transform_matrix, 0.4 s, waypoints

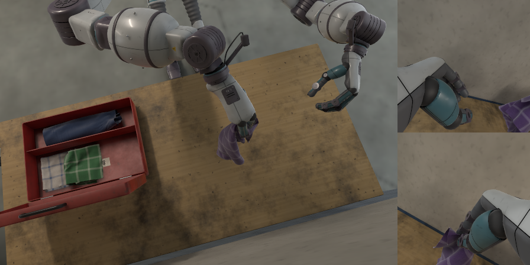R 942 -8 1228, 21 18 -96, 97 4 22, 0, tips 20 46 154, 30 63 155, 5 63 154. L 908 261 1135, 11 -85 -52, -99 -11 -4, 26, tips 21 -35 153, 30 -81 155, 6 -81 155. Base. Camera 1165 -187 2020, -29 6 -96, 30 95 -4
right matrix: -0.078 0.974 0.214 0.942 0.983 0.040 0.180 -0.008 0.167 0.225 -0.960 1.228; gripper: 0.000; thumb: 0.020 0.046 0.154; index: 0.030 0.063 0.155; middle: 0.005 0.063 0.154
left matrix: 0.028 -0.993 0.114 0.908 -0.521 -0.112 -0.846 0.261 0.853 -0.035 -0.520 1.135; gripper: 0.026; thumb: 0.021 -0.035 0.153; index: 0.030 -0.081 0.155; middle: 0.006 -0.081 0.155
base: 0.000 0.000 0.000

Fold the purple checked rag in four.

right matrix: -0.052 0.971 0.233 0.928 0.979 0.004 0.203 0.026 0.196 0.239 -0.951 1.270; thumb: 0.025 0.082 0.138; index: 0.028 0.039 0.144; middle: 0.007 0.053 0.149
left matrix: 0.044 -0.991 0.125 0.904 -0.387 -0.132 -0.912 0.222 0.921 -0.008 -0.390 1.160; gripper: 0.027; thumb: 0.021 -0.034 0.153
